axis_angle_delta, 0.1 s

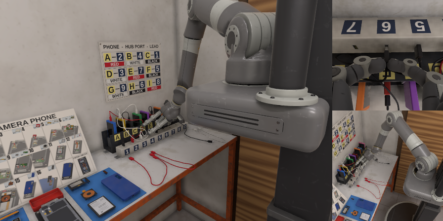R 671 -257 854, 60 1 -80, 5 100 5, 1, tips 0 -15 157, 30 125 157, 0 9 160, -30 124 157. Base. Camera -153 535 1267, 68 -68 -27, -72 -70 -4

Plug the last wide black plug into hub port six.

position: 0.0 0.0 -0.2; rotation: -0.70 0.62 -0.35 0.1; gripper: 0.1; thumb: 0.0 1.3 -0.8; index: 0.0 0.1 -0.1; middle: 0.0 -2.2 -1.4; ring: 0.0 0.2 -0.2
